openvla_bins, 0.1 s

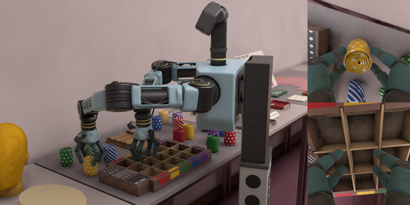R -35 218 1694, 4 96 29, 69 -23 68, 56, tips 19 -36 131, 19 36 132, -19 36 131, -19 -34 131. L -259 233 1696, 1 97 26, -91 -10 40, 44, tips 19 30 132, 19 -31 131, -19 -30 131, -19 30 131. Base. Camera 1536, -2 -97 -25

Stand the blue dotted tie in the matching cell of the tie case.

130 122 149 128 143 132 152 128 128 128 128 128 128 128 128 128 128 128 128 128 128 128 128 128 128 78 128 127 128 128 129 128 128 129 128 128 127 128 128 128 128
